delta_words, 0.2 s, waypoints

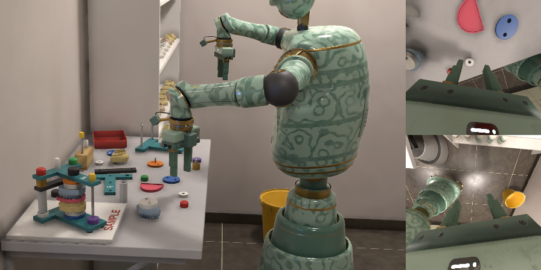R 95 440 2421, 0 100 -2, -26 1 96, 60. L -46 562 1596, 0 100 0, 64 0 77, 47. Base. Camera 1486, 1 28 96, 100 -3 0

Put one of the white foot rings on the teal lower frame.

R left 1 near 1 tipaway 1 cw 1 L left 1 down 1 near 2 ccw 1
